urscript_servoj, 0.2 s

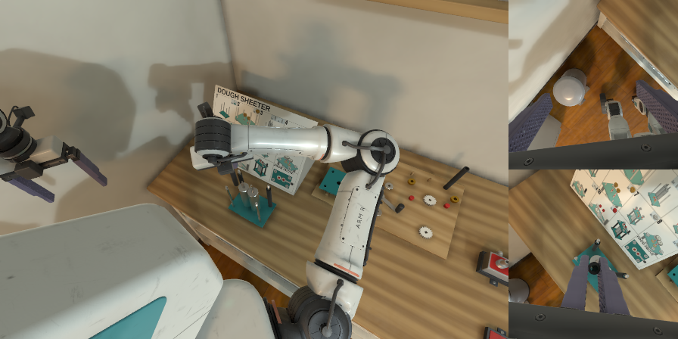R joints 111 44 -79 116 -89 102 78, 456 -179 317, 41 -5 -91, -12 -99 1, 14. L joints 131 31 -116 73 124 -98 37, 509 222 348, 0 0 -100, 0 -100 0, 128. Torso joints 394. Base. Camera 44 -180 890, 54 -8 -84, -30 -95 -10
servoj([1.9293, 0.7645, -1.3761, 2.0284, -1.5582, 1.7788, 1.3653]) # right
rq_move(226) # right
servoj([2.2913, 0.5427, -2.0198, 1.2828, 2.1558, -1.7134, 0.6425]) # left
rq_move(0) # left
set_torso([0.394])
set_base([0.000, 0.000, 0.0000])

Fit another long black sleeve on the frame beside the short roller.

servoj([1.9003, 0.6888, -1.3921, 2.0161, -1.5968, 1.7464, 1.4049]) # right
rq_move(255) # right
servoj([2.2915, 0.5423, -2.0193, 1.2829, 2.1566, -1.7134, 0.6433]) # left
set_base([0.000, 0.000, -0.0004])
